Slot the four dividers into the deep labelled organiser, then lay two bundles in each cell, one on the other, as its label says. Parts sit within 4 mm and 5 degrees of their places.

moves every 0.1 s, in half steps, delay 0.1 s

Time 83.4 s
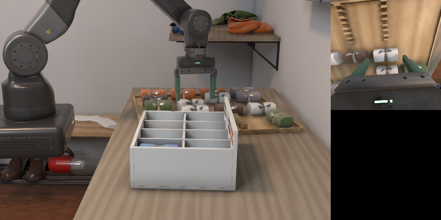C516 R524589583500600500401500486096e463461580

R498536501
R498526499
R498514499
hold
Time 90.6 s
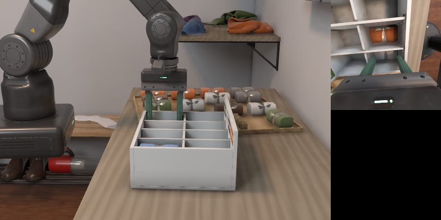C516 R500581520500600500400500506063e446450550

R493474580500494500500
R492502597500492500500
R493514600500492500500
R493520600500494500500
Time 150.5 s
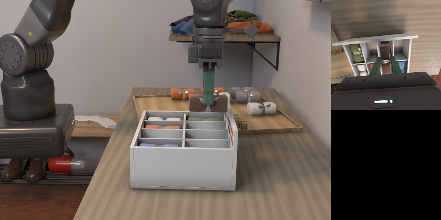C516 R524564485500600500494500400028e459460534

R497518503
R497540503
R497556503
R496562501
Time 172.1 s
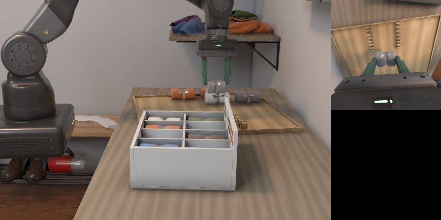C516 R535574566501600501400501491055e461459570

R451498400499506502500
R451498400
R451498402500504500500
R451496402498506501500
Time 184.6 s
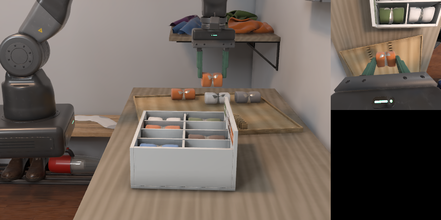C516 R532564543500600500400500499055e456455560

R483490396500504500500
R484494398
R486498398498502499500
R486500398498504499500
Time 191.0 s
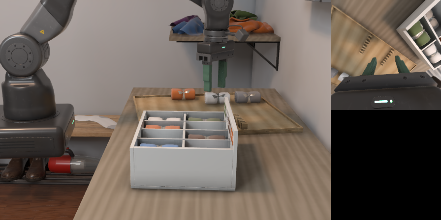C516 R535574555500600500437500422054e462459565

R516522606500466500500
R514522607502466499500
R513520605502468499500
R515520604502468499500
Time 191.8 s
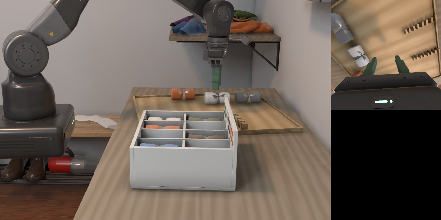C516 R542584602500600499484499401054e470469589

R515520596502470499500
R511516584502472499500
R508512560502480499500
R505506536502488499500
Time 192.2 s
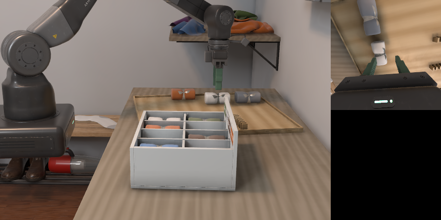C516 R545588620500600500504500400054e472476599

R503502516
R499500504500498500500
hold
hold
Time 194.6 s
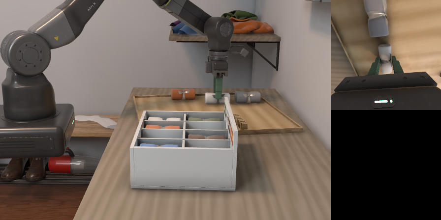C516 R546598622500600499505499400031e476481602

hold
hold
hold
R499470498
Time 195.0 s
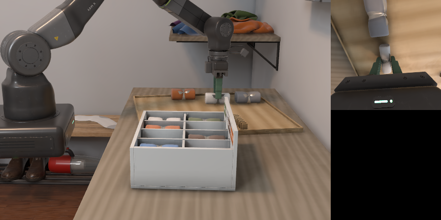C516 R546598622500600499505499400028e476481602

R499438496
R496410493
R495402483
R491420450
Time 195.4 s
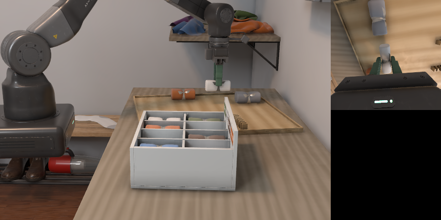C516 R545581621500600500505499400028e470473598

R485450417500502500500
R479470398
R477478392500504500500
R479484391
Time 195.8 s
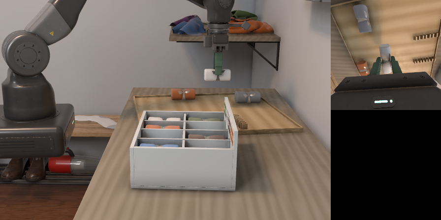C516 R542573600500600500503500400028e464464586

R479484391500502500500
R477484392500504500500
R477484392
R479484391498502501500
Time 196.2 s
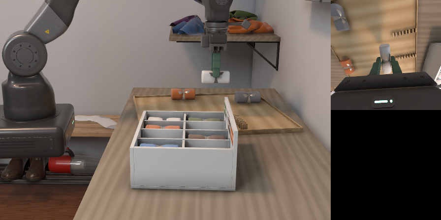C516 R538569576501600501501501400028e460459574

R479484391498504501500
R480484393
R478484394498502501500
R478482394498504501500
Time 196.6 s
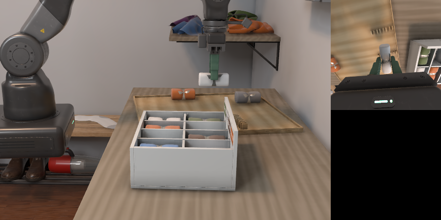C516 R534566552500600500499500400028e457456564

R477484392
R479488391500502500500
R480492393500504500500
R480496393
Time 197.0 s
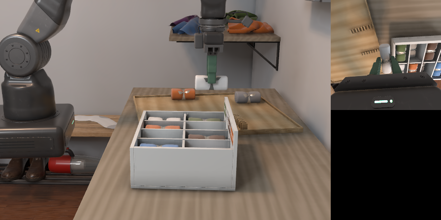C516 R529564528500600501496501400028e455455553

R478500394498502501500
R480502400498502501500
R481502412498504501500
R487500437
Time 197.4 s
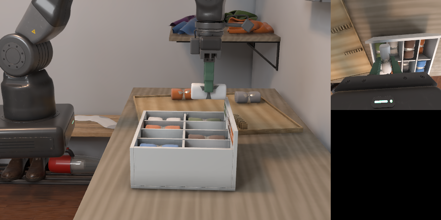C516 R525564506500600500494500400028e456457544

R491498463
R495498483
hold
R498498499
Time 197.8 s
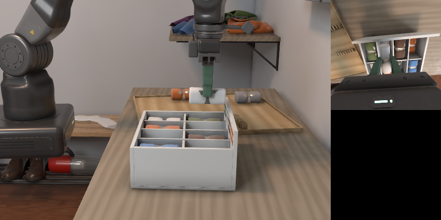C516 R525564501500600500494500400028e457457541

hold
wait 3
R497498503
R497498505
R497498505
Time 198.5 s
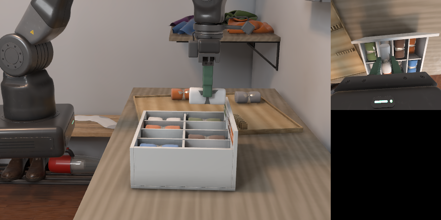C516 R524564501500600500494500400028e457457541

hold
hold
R497520503
R497542503
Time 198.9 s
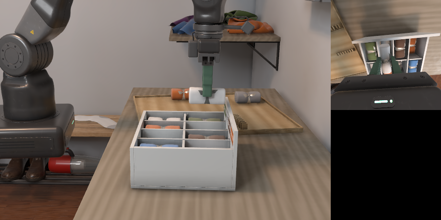C516 R525565501500600500494500400028e457458541

R498558501
R498562501
R498558501
R499546502
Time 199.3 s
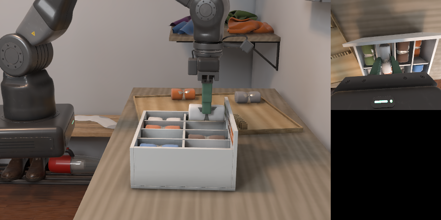C516 R524578501499600500494500400028e464462539

R498534501
R498524501499500498510
R498512501499500498508
hold
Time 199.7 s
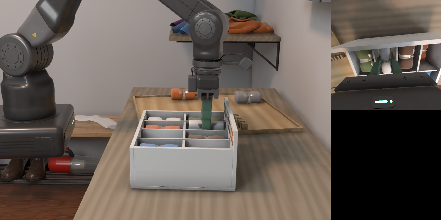C516 R524585501500600500494500400028e466464538

hold
R499498502
hold
hold
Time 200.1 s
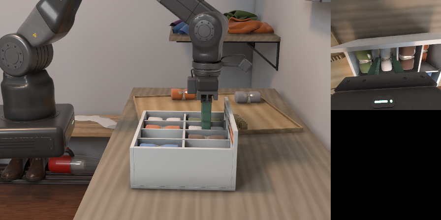C516 R524585501500600500494500400036e466464538

hold
R498472501
R500446506500500500518
R507432531
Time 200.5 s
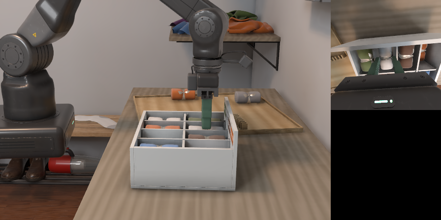C516 R525580502500600500494500400036e463462539

R519436557
R530454579500496500500
R534472592
R536486598500496500500
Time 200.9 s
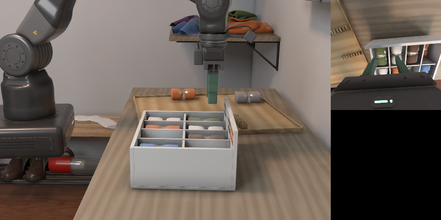C516 R531570517500600499496499400054e460458548

R536490598
R536498598502496499500
R534504596
R534512596502498499500
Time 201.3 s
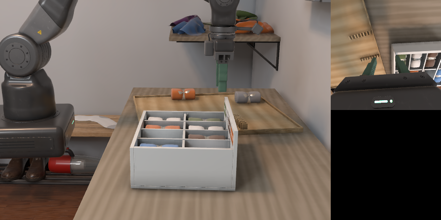C516 R539569539500600500498500400054e463459558

R535516596500496500500
R537520595500496500500
R535520596
R535520594502496499500
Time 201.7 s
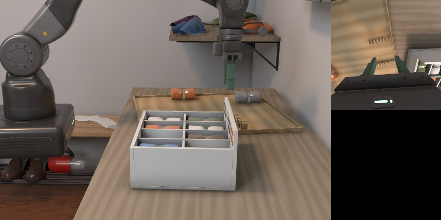C516 R547574560500600499500499400054e469464568

R535520594
R535522594502496499500
R535520594
R535520594500498500500
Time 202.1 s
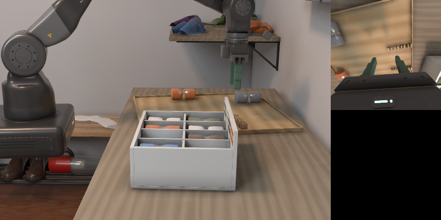C516 R555578581500600500503500400054e476471578

R535520594500496500500
R535520594
R535520594501496498500
R537522593
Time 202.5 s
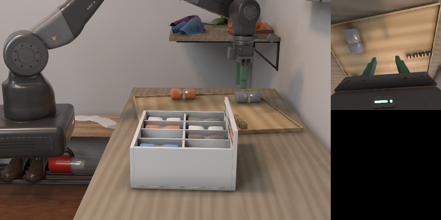C516 R563583603500600500506500400054e482482590

R534520592502496499500
R532518584
R528516573500498500500
R520512550
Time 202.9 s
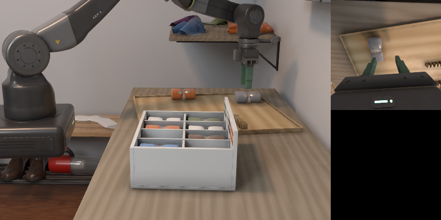C516 R570588621499600499508499400054e487495600

R509506531
R504500513
R501498504
R500498500
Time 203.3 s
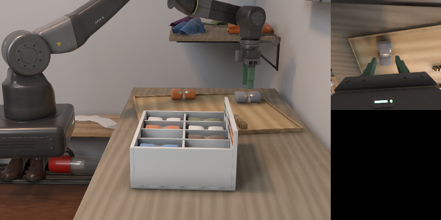C516 R572589626500600500508500400054e488498603

hold
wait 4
R498498494
hold
hold
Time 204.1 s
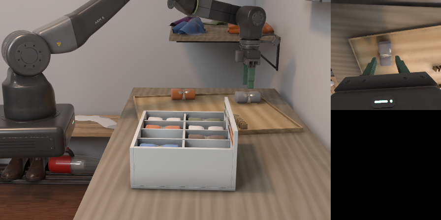C516 R572589626500600500508500400054e488498602

hold
R499518498
R501538498
R501540498
R499528498
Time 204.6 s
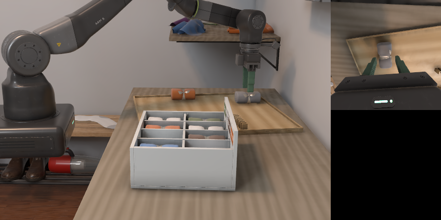C516 R572594626499600500508500400054e490502603

R498514499
hold
hold
R498498499502500499461
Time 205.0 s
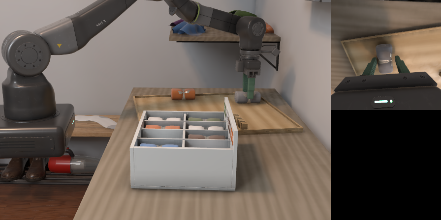C516 R572597626500600500508500400054e490502603

R498500499
hold
hold
hold
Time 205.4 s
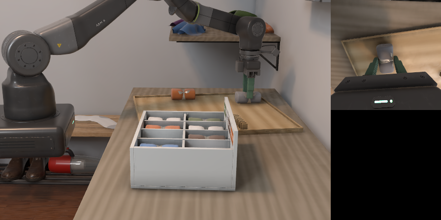C516 R572597626500600500508500400041e490502603

hold
hold
hold
hold
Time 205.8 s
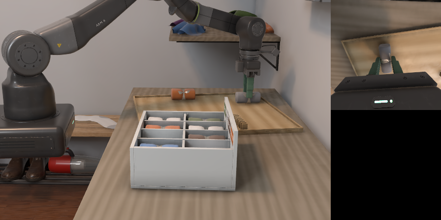C516 R572597626500600500508500400030e490502603

hold
hold
R499472496
R499440496
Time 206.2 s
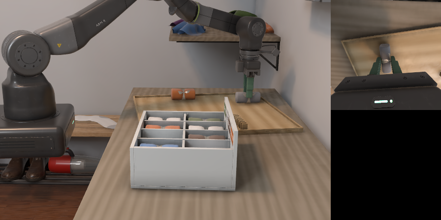C516 R572596626500600500508500400028e490501603

R496410493
R490402486
R474426456500502500500
R458458425
